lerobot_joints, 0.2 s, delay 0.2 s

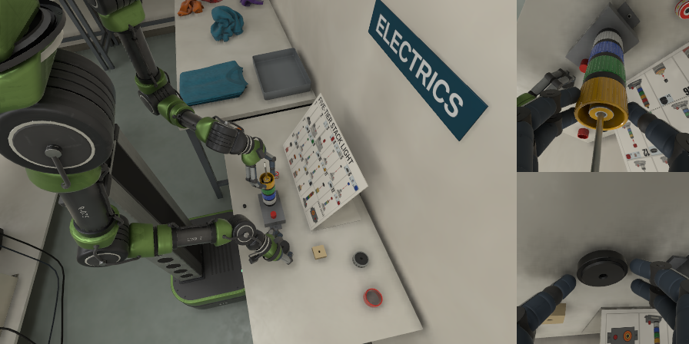R joints -5 -28 96 -44 -40 -69, 359 -217 20, 42 25 -87, -39 92 8, 54, tips 0 -36 145, 12 35 147, -12 36 147. L joints -54 -16 118 -40 -82 -78, 348 -35 188, 24 -35 -91, 77 63 -4, 42, tips 0 30 145, 12 -30 146, -12 -29 147. Torso joints 740. Base. Camera 301 -519 947, 3 56 -83, 98 -18 -9
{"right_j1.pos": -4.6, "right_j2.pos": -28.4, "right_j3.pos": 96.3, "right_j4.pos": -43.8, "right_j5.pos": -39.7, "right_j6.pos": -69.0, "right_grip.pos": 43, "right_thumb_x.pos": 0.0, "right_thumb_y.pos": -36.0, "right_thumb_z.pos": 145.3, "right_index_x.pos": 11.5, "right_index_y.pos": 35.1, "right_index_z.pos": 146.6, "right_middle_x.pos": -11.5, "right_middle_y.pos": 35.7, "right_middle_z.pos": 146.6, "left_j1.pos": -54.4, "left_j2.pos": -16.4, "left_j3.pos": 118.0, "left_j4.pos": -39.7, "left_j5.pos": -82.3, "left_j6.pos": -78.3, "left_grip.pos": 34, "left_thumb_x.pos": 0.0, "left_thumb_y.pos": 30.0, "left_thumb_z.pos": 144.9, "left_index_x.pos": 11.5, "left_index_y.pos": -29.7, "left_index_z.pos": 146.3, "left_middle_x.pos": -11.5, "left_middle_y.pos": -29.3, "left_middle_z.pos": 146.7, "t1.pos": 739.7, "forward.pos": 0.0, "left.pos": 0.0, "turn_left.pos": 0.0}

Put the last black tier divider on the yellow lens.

{"right_j1.pos": -4.6, "right_j2.pos": -28.2, "right_j3.pos": 95.9, "right_j4.pos": -43.9, "right_j5.pos": -39.6, "right_j6.pos": -68.9, "right_grip.pos": 35, "right_thumb_x.pos": 0.0, "right_thumb_y.pos": -31.5, "right_thumb_z.pos": 145.3, "right_index_x.pos": 11.5, "right_index_y.pos": 30.6, "right_index_z.pos": 146.5, "right_middle_x.pos": -11.5, "right_middle_y.pos": 31.2, "right_middle_z.pos": 146.6, "left_j1.pos": -54.4, "left_j2.pos": -16.3, "left_j3.pos": 118.0, "left_j4.pos": -39.7, "left_j5.pos": -82.3, "left_j6.pos": -78.3, "left_grip.pos": 23, "left_thumb_x.pos": 0.0, "left_thumb_y.pos": 29.5, "left_thumb_z.pos": 145.0, "left_index_x.pos": 11.5, "left_index_y.pos": -29.2, "left_index_z.pos": 146.3, "left_middle_x.pos": -11.5, "left_middle_y.pos": -28.9, "left_middle_z.pos": 146.7, "t1.pos": 739.6, "forward.pos": 0.1, "left.pos": 0.0, "turn_left.pos": 0.0}
